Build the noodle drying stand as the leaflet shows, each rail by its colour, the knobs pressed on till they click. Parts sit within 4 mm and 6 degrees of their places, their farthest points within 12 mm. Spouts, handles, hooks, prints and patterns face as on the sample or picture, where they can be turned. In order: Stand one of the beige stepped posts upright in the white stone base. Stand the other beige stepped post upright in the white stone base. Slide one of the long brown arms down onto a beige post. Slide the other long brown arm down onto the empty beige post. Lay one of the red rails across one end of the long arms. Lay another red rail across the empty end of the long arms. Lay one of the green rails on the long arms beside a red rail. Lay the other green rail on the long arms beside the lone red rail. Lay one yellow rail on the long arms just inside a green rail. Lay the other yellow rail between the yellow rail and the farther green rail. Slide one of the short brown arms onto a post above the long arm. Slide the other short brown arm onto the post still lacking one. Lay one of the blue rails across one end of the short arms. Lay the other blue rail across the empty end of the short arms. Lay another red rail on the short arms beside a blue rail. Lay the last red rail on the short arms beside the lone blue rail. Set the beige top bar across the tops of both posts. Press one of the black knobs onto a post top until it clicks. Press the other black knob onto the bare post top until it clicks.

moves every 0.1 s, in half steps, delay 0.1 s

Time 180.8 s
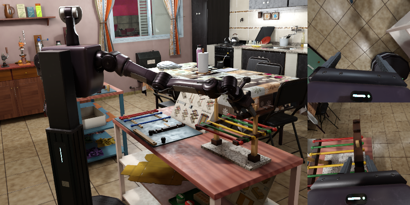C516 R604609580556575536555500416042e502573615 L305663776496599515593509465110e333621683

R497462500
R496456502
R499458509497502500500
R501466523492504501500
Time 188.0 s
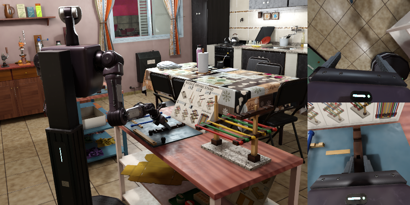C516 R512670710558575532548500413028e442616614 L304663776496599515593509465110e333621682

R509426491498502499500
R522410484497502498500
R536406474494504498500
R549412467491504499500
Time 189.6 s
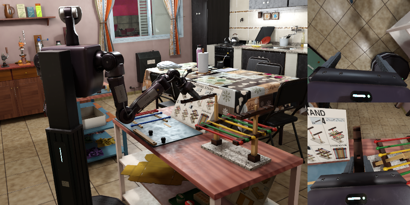C516 R559612675568572515541480411028e449620636 L304663776496599515593509465110e333621682

R549456437501500498500
R547458435503498500500
R542462436504496501500
R536464434508496503500
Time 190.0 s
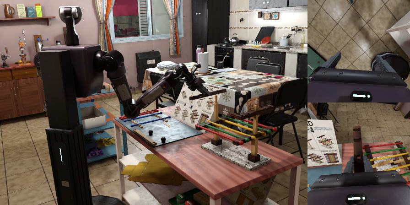C516 R570604661568571517542481411028e457618653 L304663776496599515593509465110e333621682

R529464432509494504500
R519470433510492507500
R510476435513488512500
R502482447512488514500
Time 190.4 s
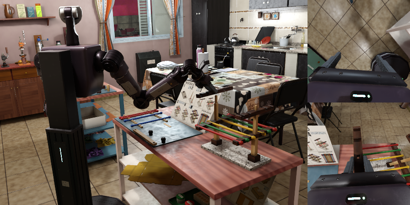C516 R576597646563573527548490413028e472608666 L304663776496599515593509465110e333621682

R497488460509490511500
R494492474505494506500
R495494486503498502500
R495494494
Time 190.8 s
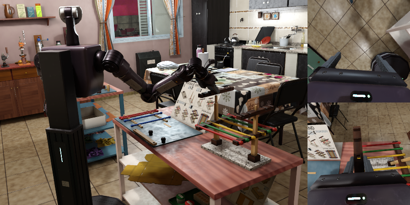C516 R576595639556575536554500416028e483599667 L305663776496599515593509465110e333621682

R497496498500500500500
hold
hold
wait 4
R494496498
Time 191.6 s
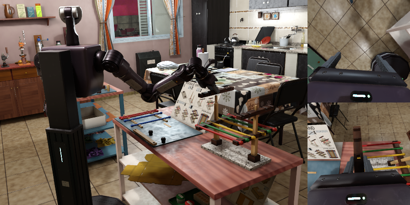C516 R576595638556575536554500416028e484599667 L305663776496599515593509465110e333621682

hold
hold
hold
R496506499500498500500
R496516499
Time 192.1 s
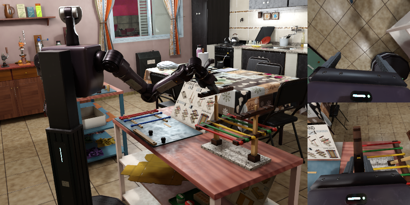C516 R575595638556575536554500416028e484599667 L305663776496599515593509465110e333621682

R496518499
R497518498
R500524500
R502528501
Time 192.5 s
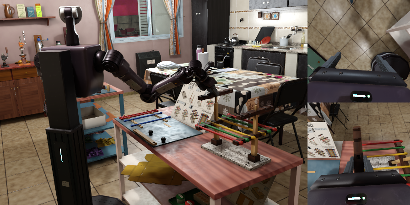C516 R575599638555575536555500417028e482600668 L305663776496599515593509465110e333621682

R502530501
R502530501
R502524501500500500500
R498518499
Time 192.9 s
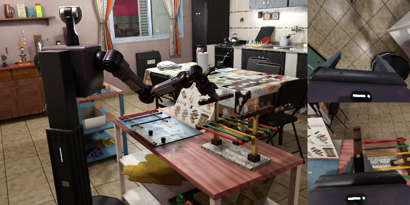C516 R576606639555575536555500417028e480601669 L305663776496599515593509465110e333621682

R496510499
hold
hold
hold
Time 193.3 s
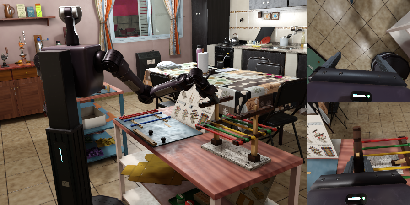C516 R576609639555575536555500416028e479602670 L304663776496599515593509465110e333621682

R500500500499500502510
R498500499499500502508
hold
hold
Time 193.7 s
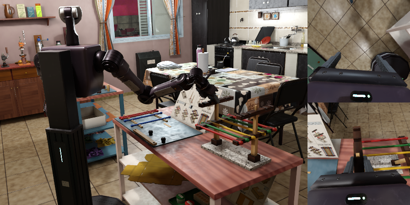C516 R576609639555576536555500416028e479602669 L304663776496599515593509465110e333621682

R498498499
hold
R497488498
R496472499
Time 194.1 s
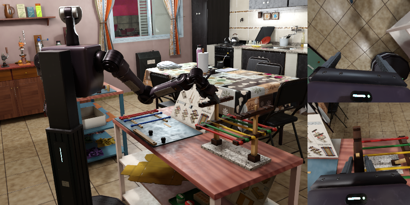C516 R576609639555576536555500417036e479602669 L305663776496599515593509465110e333621682

R496460502501500498500
R498454506500500497500
R500458524495504494500
R498470553491510489500
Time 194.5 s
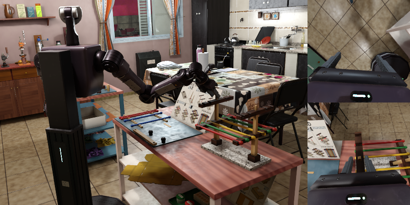C516 R576601640556575535554498416036e481601668 L305663776496599515593509465110e333621682

R489486576488510486500
R480502585489508487500
R472516586491506491500
R466524584495504494500
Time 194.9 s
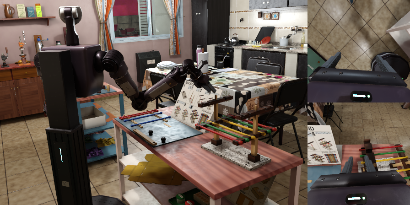C516 R573599658565572524548487413036e469610665 L304663776496599515593509465110e333621682

R459530579498502496500
R456532577498500499500
R453534575
R450538572500498503500
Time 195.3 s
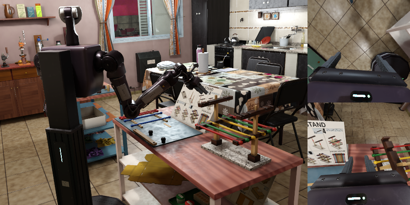C516 R565606676567572521546483413036e456618653 L304663776496599515593509465110e333621682

R445538572502498504500
R441540571504498505500
R438542568504498508500
R436540567503498510500
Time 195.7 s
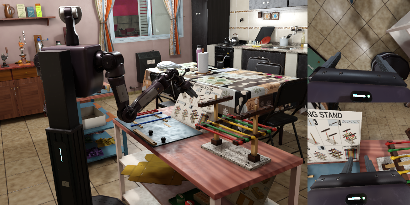C516 R552616692564574523547486413036e451620639 L304663776496599515593509465110e333621682

R432542567503498510500
R428544564505498511500
R427544563503498512500
R424544561502498514500
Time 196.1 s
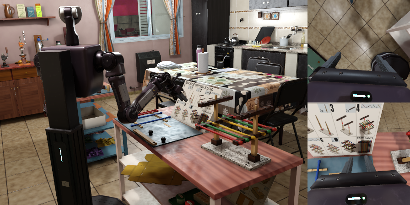C516 R537626707558578525549492413036e453619629 L304663776496599515593509465110e333621682

R422544559502498514500
R419544557499498514500
R418542554499500514500
R418542554499500514500
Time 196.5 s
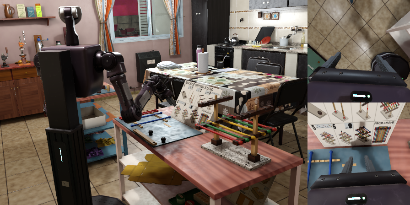C516 R517637722548584525550498413036e460616628 L304663776496599515593509465110e333621682

R415544552498500513500
R413544551498500513500
R413546548496500512500
R413548548496500512500
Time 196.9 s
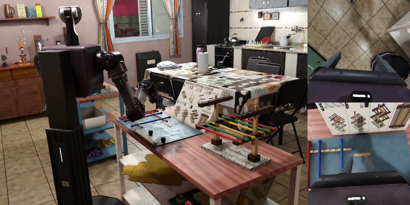C516 R500646732541588523549500413036e464616633 L304663776496599515593509465110e333621682

R419548543495502511500
R424546536497502508500
R440536528498500506500
R459524519
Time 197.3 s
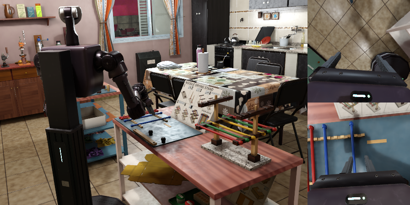C516 R483657742535591520548500412036e464616642 L304663776496599515593509465110e333621682

R475516511499500502500
R485508504
R493502500
R498500499
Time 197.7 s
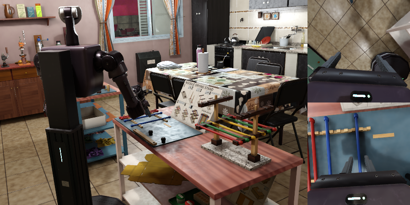C516 R478660744534592519548500412036e463617646 L304663776496599515593509465110e333621682

hold
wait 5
R502500497
hold
hold
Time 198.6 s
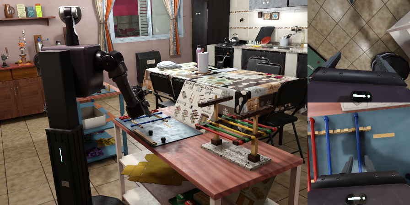C516 R478660744534592519548500412036e463617646 L304663776496599515593509465110e333621682

hold
R501514498
R501530498500502500500
R500542497
R500544497
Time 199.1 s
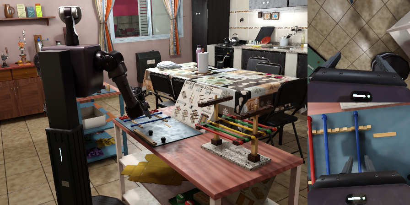C516 R478664744534592518548500412036e462617645 L304663776496599515593509465110e333621682

R500536497
R500526497
R500514497
hold
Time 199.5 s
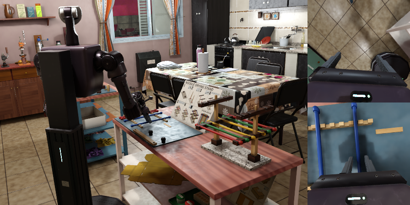C516 R478672744534592518548500412036e458618645 L304663776496599515593509465110e333621682

hold
hold
hold
R501498498500500500464
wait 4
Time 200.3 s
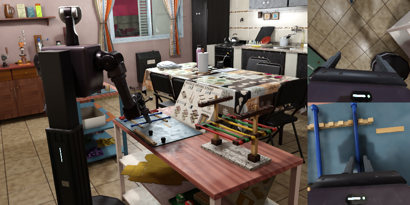C516 R478673744534592518548500412020e458618645 L304663776496599515593509465110e333621682

hold
R500490500
R500476500
R505452496503500500500
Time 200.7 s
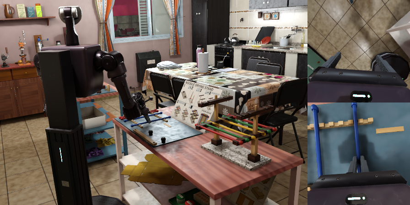C516 R478672744534592518548500412011e458618645 L304663776496599515593509465110e333621682

R513430492503502500500
R531418485504508498500
R550418479507514498500
R566422471510518497500
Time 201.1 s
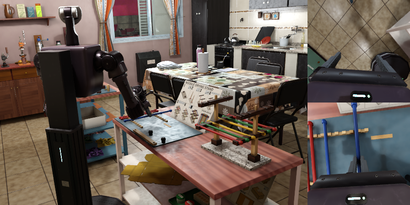C516 R483656742536591520544502410011e466616643 L304663776496599515593508465110e333621682

R575430465511520495500
R580438462510522493500
R584444460510524493500
R587448459510524493500
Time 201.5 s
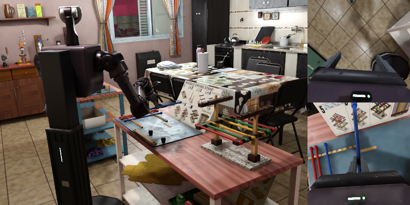C516 R500641735543588521530508405011e472613637 L304663776496599515593509465110e333621682

R588452458508524493500
R590456454508526493500
R590460452508526493500
R588462450506526492500
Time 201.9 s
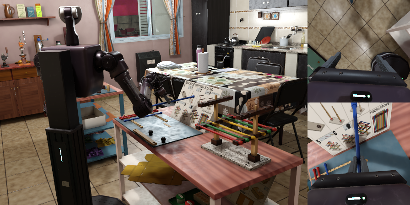C516 R518632726549585518513513402011e474611635 L304663776496599515593509465110e333621682

R588462450506526492500
R589462449506526495500
R587464445506526495500
R586464444506526495500
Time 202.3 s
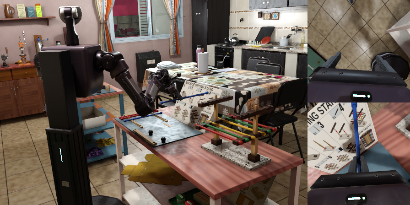C516 R538624715556582512495518402011e477609633 L304663776496599515593509465110e333621682

R584466442506526495500
R582466438505526496500
R579466436505526496500
R577466435505526496500
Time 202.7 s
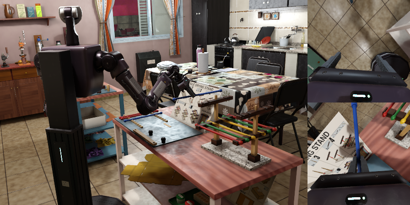C516 R557617703560580504476523406011e480607634 L304663776496599515593509465110e333621682

R577466432504526498500
R573466430506524499500
R570468427507524500500
R569468426507524500500
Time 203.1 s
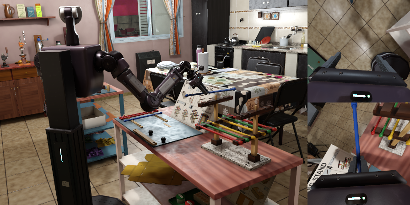C516 R575610688561579495458527413011e485604636 L304663776496599515593509465110e333621682

R567470425506522499500
R564474423507522500500
R562474419508522499500
R558478416509522501500
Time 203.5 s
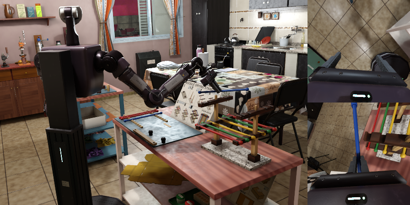C516 R590604671559580489443531424011e491599639 L305663776496599515593509465110e333621682

R556484412509520501500
R553490410509520501500
R550496411510520503500
R545500414510518503500
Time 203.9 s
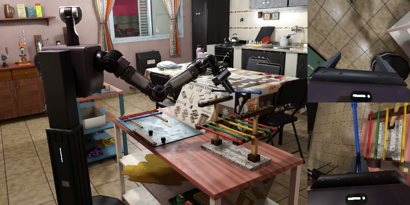C516 R604601652555582486431535436011e496593642 L305663776496599515593509465110e333621682

R537504423509514501500
R526504437507510500500
R517502456506506499500
R510500473503504500500
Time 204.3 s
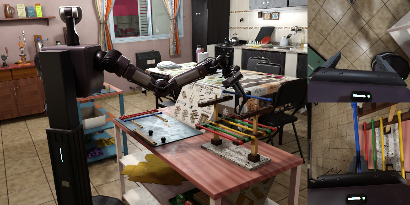C516 R613602635552585486424538447011e501586642 L305663776496599515593509465110e333621682

R503500485
R500498493501502498500
hold
hold
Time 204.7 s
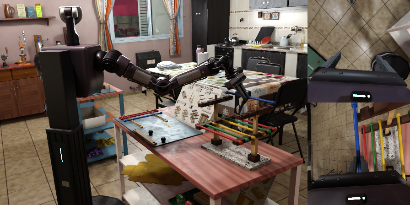C516 R615603631551585486423539450011e502584642 L305663776496599515593509465110e333621682

hold
R497498498
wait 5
R494496501
R493496500
hold
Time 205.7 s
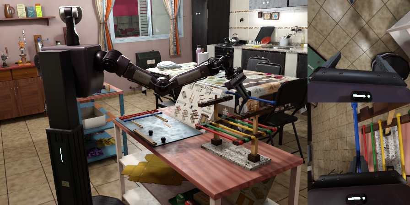C516 R614603631552585487423539450011e502584642 L305663776496599515593509465110e333621682

hold
hold
R497506498
R497514498500498500500
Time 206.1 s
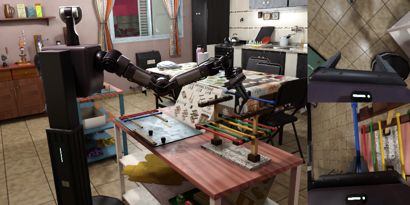C516 R614603631552585487423539450011e502584642 L305663776496599515593509465110e333621682

R497516498
R497514498
R497514498
R497516498
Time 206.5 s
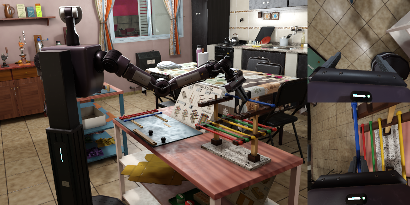C516 R614607631552585487423539449011e501586642 L305663776496599515593509465110e333621682

R496516499
R496516499
hold
R498500499
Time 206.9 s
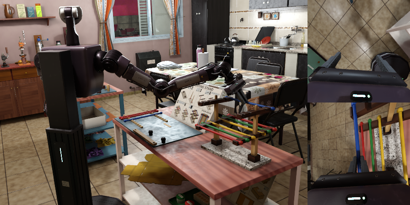C516 R614611631552585487423539449011e500587643 L304663776496599515593509465110e333621682

hold
hold
R498498499500500500513
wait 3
R496498499
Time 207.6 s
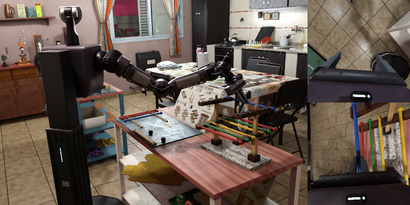C516 R614611631552585487423539449011e501587643 L305663776496599515593509465110e333621682

hold
R496494499
R490484500
R482472504
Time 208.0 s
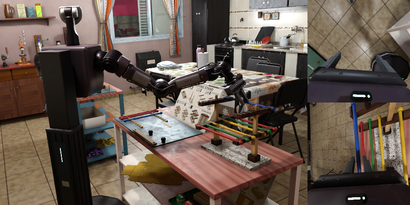C516 R614611631551585487423539449024e500587643 L305663776496599515593509465110e333621682

R475466511498498499500
R470464520
R463468545497494500500
R456474567494488501500
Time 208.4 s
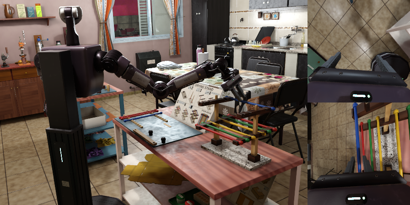C516 R609604634552584487424539448024e499589641 L304663776496599515593509465110e333621682

R453484582493484500500
R450492589491482499500
R447502593491482499500
R448510591491482499500
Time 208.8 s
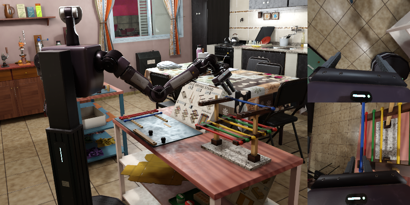C516 R599601651554583488430536438024e495595640 L304663776496599515593509465110e333621682

R447516590493482500500
R448520588493480500500
R445524586493480500500
R443524585493480500500
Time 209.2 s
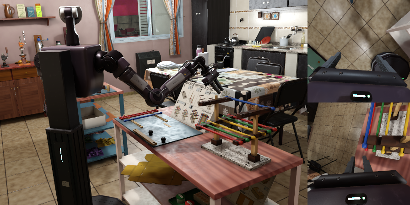C516 R588605672556582490440532426024e490599639 L305663776496599515593509465110e333621682

R440528582493480500500
R438530581494480501500
R437530580494478501500
R435530579494478501500
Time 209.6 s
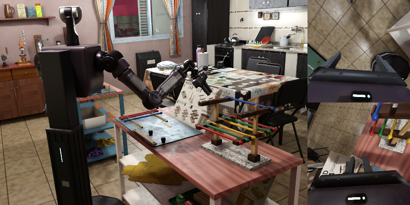C516 R574612693557582495454527415024e486603640 L304663776496599515593509465110e333621682

R433530575493480502500
R430532573493480502500
R428532571494478501500
R427532570494478501500
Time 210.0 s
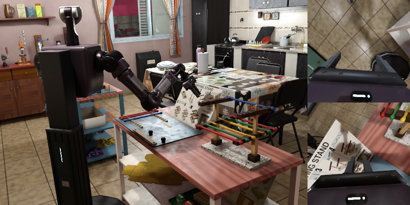C516 R561619708557582499466522408024e485604641 L304663776496599515593509465110e333621682

R425532569493478502500
R424532566493478502500
R421532564495478504500
R420532563496478502500
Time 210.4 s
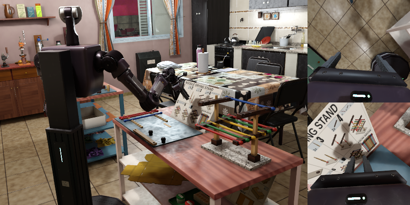C516 R544626724556583504482517403024e483606644 L304663776496599515593509465110e333621682

R419532560494478501500
R416534558493478502500
R416532558495480504500
R416532555496478502500
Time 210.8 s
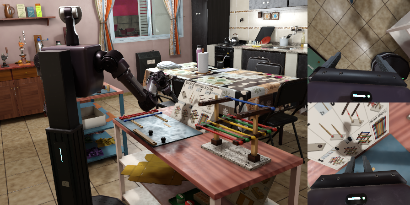C516 R526634738553584509498512401024e481607649 L304663776496599515593509465110e333621682

R414532554494478501500
R413532551494478501500
R412532550497478500500
R410534548497478500500
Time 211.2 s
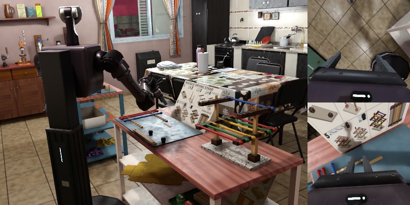C516 R507642750551585514515507401024e477608656 L304663776496599515593509465110e333621682

R411534547496480499500
R411536544494480501500
R411536544496478499500
R412536542497476498500
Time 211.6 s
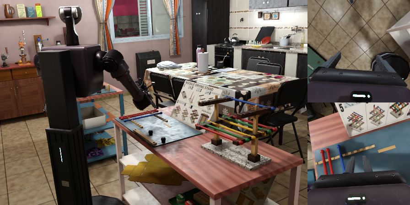C516 R487650761548586518530503405024e471609664 L304663776496599515593509465110e333621682

R420534536497480498500
R430530528497484500500
R450522521499488502500
R469514512500492500500
